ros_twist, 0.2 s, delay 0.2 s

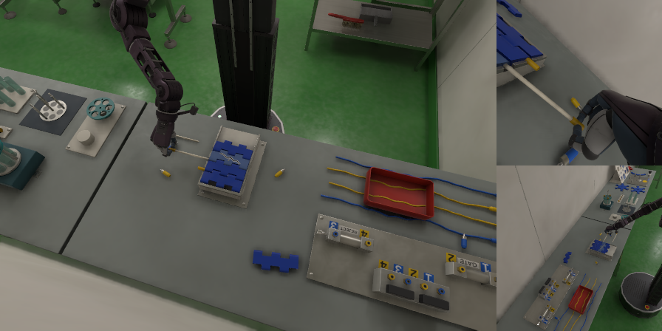R 527 -72 32, 10 -1 -99, 99 -5 10, 0, tips 15 29 89, 16 46 91, 5 36 54, -8 34 49, -18 33 44. Base. Camera 869 312 808, -42 -14 -90, -28 96 -2

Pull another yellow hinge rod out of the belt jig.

twist: {linear: {x: 0.025, y: -0.115, z: -0.046}, angular: {x: 0.00, y: 0.20, z: 0.01}}
gripper: {position: 0.000}
thumb: {thumb_x: 0.000, thumb_y: 0.000, thumb_z: 0.000}
index: {index_x: 0.000, index_y: 0.000, index_z: 0.000}
middle: {middle_x: 0.000, middle_y: 0.000, middle_z: 0.000}
ring: {ring_x: 0.000, ring_y: 0.000, ring_z: 0.000}
little: {little_x: 0.000, little_y: 0.000, little_z: 0.000}
cmd_vel: {linear: {x: 0.000, y: 0.000}, angular: {z: 0.00}}
